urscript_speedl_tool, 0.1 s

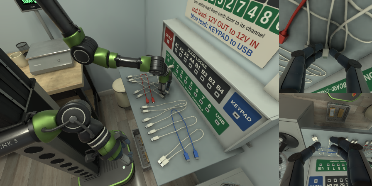R -69 491 153, 32 93 18, -50 0 87, 23, tips 0 -21 146, 12 20 147, -12 20 147. L 133 637 549, 11 99 -12, 64 2 77, 16, tips 0 18 146, 12 -15 147, -12 -15 147. Base. Camera 657, -4 76 64, 100 5 0

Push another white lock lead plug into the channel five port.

speedl(in_tool([0.000, 0.000, 0.000, 0.00, 0.00, 0.00]), a=5) # right
rq_move(208) # right
set_thumb([0.000, 0.000, 0.000]) # right
set_index([0.000, 0.000, 0.000]) # right
set_middle([0.000, 0.000, 0.000]) # right
speedl(in_tool([0.000, 0.000, 0.000, 0.00, 0.00, 0.00]), a=5) # left
rq_move(255) # left
set_thumb([0.000, 0.030, -0.008]) # left
set_index([0.000, 0.043, -0.008]) # left
set_middle([0.000, 0.033, -0.008]) # left
set_base([0.000, 0.000, 0.00])
